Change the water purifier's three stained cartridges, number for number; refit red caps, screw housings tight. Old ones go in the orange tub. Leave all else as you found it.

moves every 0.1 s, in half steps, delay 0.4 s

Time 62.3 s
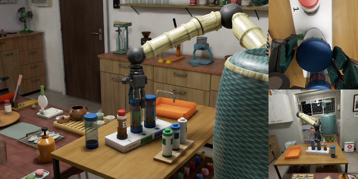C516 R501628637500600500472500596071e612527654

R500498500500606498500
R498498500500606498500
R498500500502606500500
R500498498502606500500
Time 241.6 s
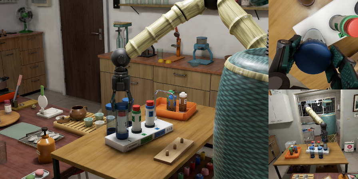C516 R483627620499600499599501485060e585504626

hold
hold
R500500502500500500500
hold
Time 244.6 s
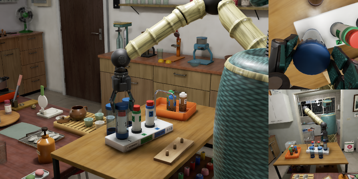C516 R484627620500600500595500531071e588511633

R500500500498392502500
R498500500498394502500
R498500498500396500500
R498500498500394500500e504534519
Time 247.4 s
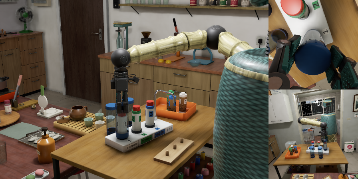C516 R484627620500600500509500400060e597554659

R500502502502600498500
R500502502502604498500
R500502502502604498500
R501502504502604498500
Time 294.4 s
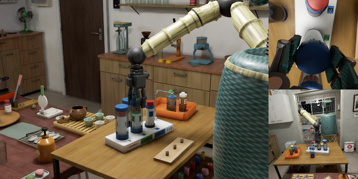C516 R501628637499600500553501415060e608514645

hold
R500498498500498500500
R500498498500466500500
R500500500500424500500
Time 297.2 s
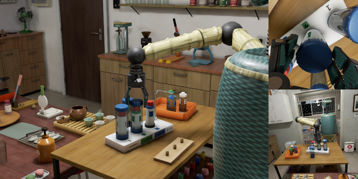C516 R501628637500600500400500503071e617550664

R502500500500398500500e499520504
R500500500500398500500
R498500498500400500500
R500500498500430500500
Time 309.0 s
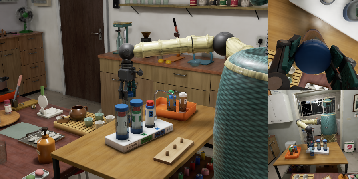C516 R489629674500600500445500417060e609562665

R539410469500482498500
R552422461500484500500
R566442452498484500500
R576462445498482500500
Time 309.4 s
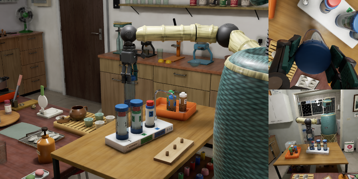C516 R493604671500600500458500409060e613552664

R576482445498482500500e570500508
R566498452498484498500e560508508
R541518469498488498500
R515526487498492498500
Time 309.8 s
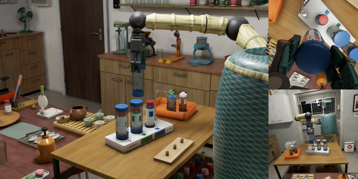C516 R505589662500600501470501405060e624544664

R503522494
hold
hold
hold
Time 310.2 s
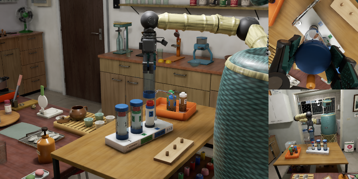C516 R517590654500600501480501402060e636545665

R500516500500500502500
R502536502
R504546503
R502550500
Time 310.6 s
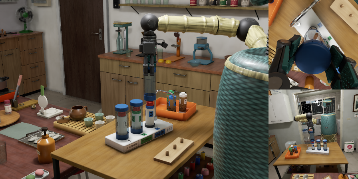C516 R518592653500600500481500402060e636546665

R498568498
R498586498
R500588500
R502582498e496544509
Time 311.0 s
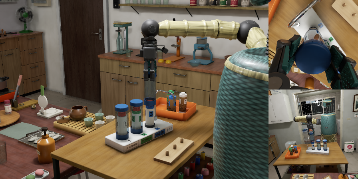C516 R518600654500600500481500402060e638549666

R500558498e501530506
R498534498e497518504
R500518498e500510502
R500512498
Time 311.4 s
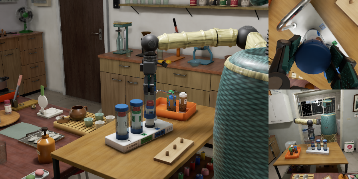C516 R518618654500600500481500402060e637556668

R500506500
hold
hold
R500504500500542500500
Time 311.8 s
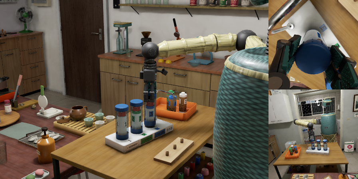C516 R518625654500600500481500402060e637561669

R500504500500584500500
R500504500500600498500
R500504500500600498500e498490498
R500504500500602498500
R500504500500604498500
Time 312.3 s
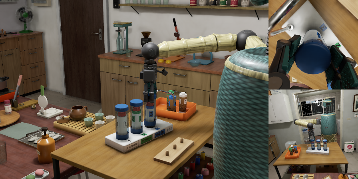C516 R518626654500600500470500405060e637560669

R500504500500606498500e496488497
R502504500500604498500
R502504500500606498500
R502504500500606498500e496488497
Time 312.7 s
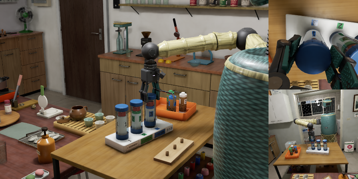C516 R518626654499600500413499451060e637558668

R502504500500606498500
R504504501500606498500
R504504501498606498500
R504504501498604498500e499484496
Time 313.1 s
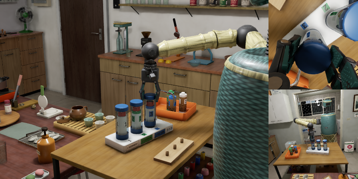C516 R518626653499600500402499518060e637554668

R504504501498604498500
R504504501498606498500
R504504499498606498500e499486496
R506504499498606498500
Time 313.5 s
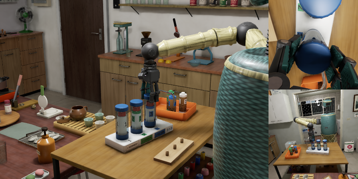C516 R517626654499600501453499588060e636551667

R506504499498604500500
R506504499498604500500
R504504499498606500500e497486495
R504504499498606500500
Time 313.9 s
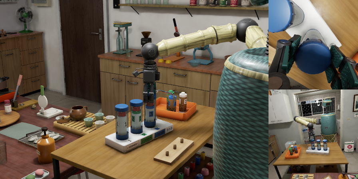C516 R517626654499600501529499596060e636547665

R504504499498604500500
R504504499498606500500
R504504499500606500500e497482493
R504504499500606500500
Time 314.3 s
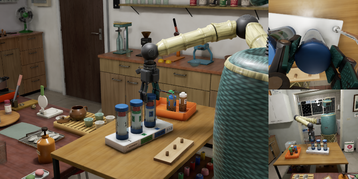C516 R517626654500600501589500547060e635542664

R504504499500606500500
R502504498500604500500
R502504498500576500500
R502504498500536500500
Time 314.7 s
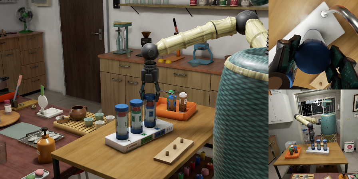C516 R518627654500600500595500470060e634537662

hold
hold
R500498500
hold
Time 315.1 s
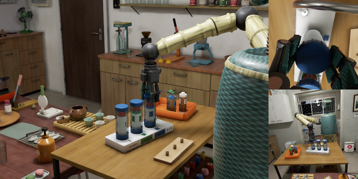C516 R518627654499600500553500415060e632531660

hold
hold
R500500500500500500510
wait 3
R500500498500494500500
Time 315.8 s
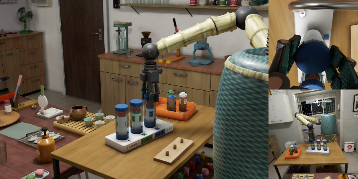C516 R518627654499600500549500413060e632531659

R500502498500460500500
R500504498500418500500
R500502500500398500500
R500500500500396500500
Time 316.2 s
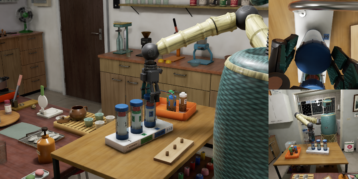C516 R518627654499600500550500413070e632531659

R500500498500396500500e508532514
R500498498500398500500
R500500500500400500500
R500500500500400500500
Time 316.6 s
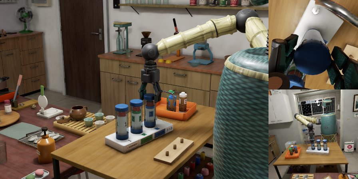C516 R518627654500600500591500458070e633535661

R498500498500400500500
R500500498500400500500e506528509
R500498500500400502500
R500500500498400500500
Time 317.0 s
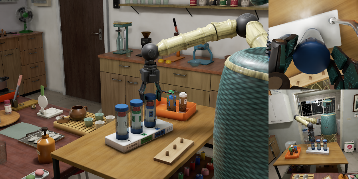C516 R518627654500600500594500533070e634540663

R498500500500400500500
R496500497500398500500
R500500498500398500500
R502498498500400500500e505520505
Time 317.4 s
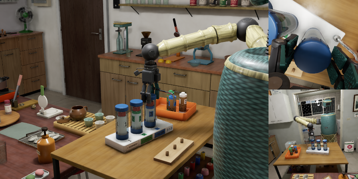C516 R518627654500600500545500589070e636546665

R500498500500400500500
R498500500498398500500
R498500498498400500500
R500500498500398500500e505518505
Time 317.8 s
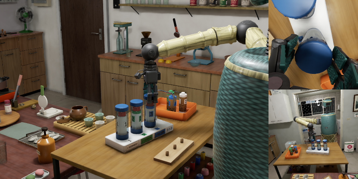C516 R518627654500600500470500596070e636549666

R500500500500400500500
R500500500500400500500
R498498500500400500500
R498498498500400500500e503518505
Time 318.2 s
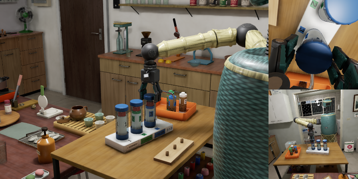C516 R518627654500600500412500548070e636553667

R500498498500400500500
R500502498498398500500
R498500500498400500500
R498500498500400500500e504514503
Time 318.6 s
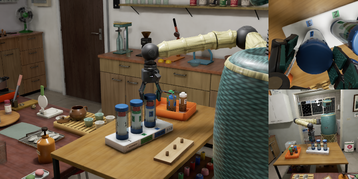C516 R518627654500600500401500483070e637556668

R500498498500402500500
R500498500500430500500
R500498500500470502500
hold
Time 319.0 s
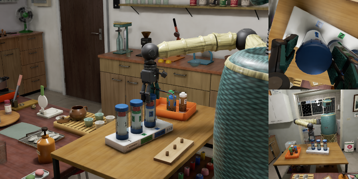C516 R518627654500600500449500414070e637559669

R500500500500500500460
R498500500500502500460
R498500500500502500460
R500500500500500500490
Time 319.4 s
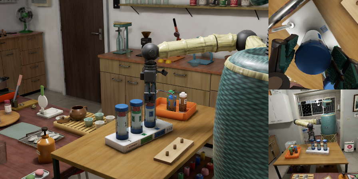C516 R518627654500600500488500401070e637561669

R500500500500502500490
R500500500500532500490
R498500500502572500500e498498500
R498500500502594498500
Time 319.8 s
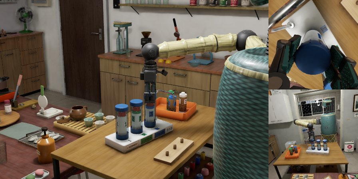C516 R518627654500600500488500401060e637561669

R500500500502602498500
R500500500502602498500
R500500502500602498500
R500500502500604498500e496488497
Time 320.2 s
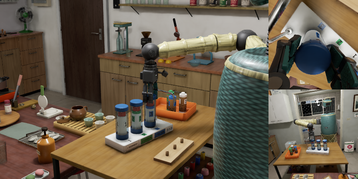C516 R518627654500600500454500411060e637561669

R502500502500602498500
R502500502500602498500
R502500502500602498500
R504500503501602496500e494486497
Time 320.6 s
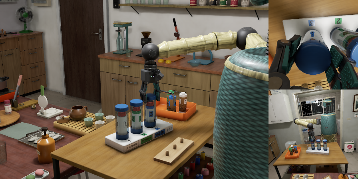C516 R518627653499600500405499469060e637557668

R504500503501604496500
R504500503501602496500
R504500503501602496500
R506500501498602498500e497486495
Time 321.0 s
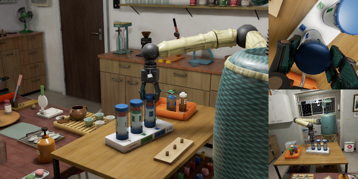C516 R517627653499600500410499543060e637554668

R506500501498604498500
R506500501498602498500
R506500499498602498500e499484496
R506500499498602498500
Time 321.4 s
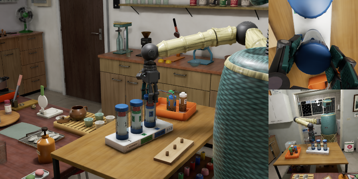C516 R517627654499600501465499594060e636550667

R506500499498604500500
R506500499498604500500
R507500497498602500500e499482494
R505500497498602500500
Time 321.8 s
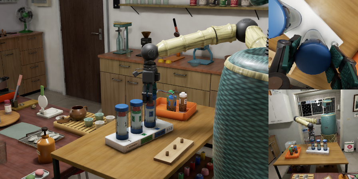C516 R517627654499600501541499591060e635547666

R505502497498602500500e497482493
R505502497500602500500
R503502496500604500500
R503502496500604500500e496478491
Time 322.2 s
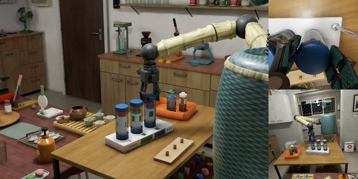C516 R517627654500600501593500537060e634542664

R503500496500602500500
R501502496500602500500
R500500498500586498500
R500500498500548498500
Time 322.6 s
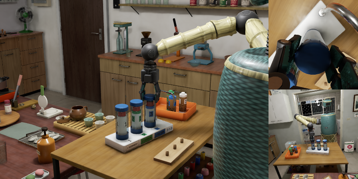C516 R518627654500600500592500461060e633537662

hold
hold
hold
hold
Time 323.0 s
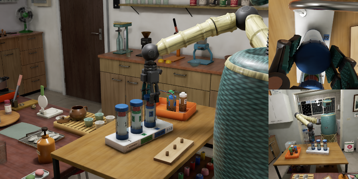C516 R518627654500600500548500412060e632531660

hold
R498500498
hold
hold
R499500496500500500511
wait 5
R500500500500484500500e503512507
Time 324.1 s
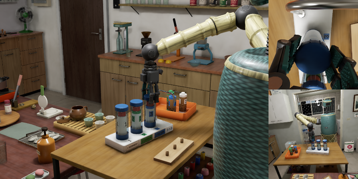C516 R518627654500600500546500411060e632531659

R500500500500442500500
R500500500500408500500
R500500500500398500500
R500500500500398500500
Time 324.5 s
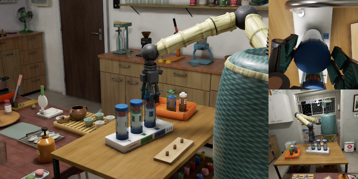C516 R518627653500600500546500411071e632531659

R500498500500398500500e508530512
R500500500500398500500
R500502498500400500500
R498500498500398500500
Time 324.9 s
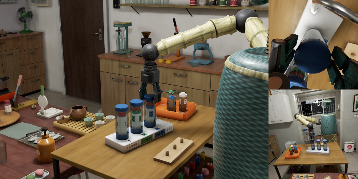C516 R518627654500600500583500444071e633536662

R500498498500398500500e506528509
R500498500500398500500
R500500500498398500500
R500500500498398500500
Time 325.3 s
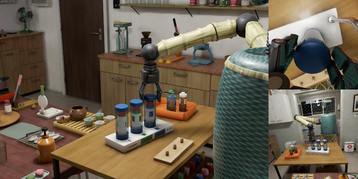C516 R518627654500600500596500526071e634541664

R498500498500400500500
R498500498500400502500
R500500498500398500500e503524507
R500500500500398500500
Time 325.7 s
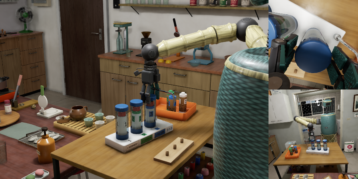C516 R518627654500600500550500587071e635546665

R500500500500400500500
R500498500500400500500
R500498498500398500500
R500500498498398500500e501520504
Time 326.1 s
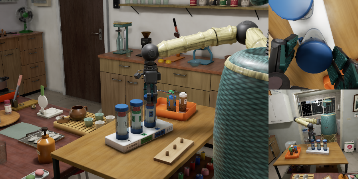C516 R518627653500600500475500597071e636550667

R500500500498398500500
R498500500500398500500
R498498498500398500500
R498498498500398500500
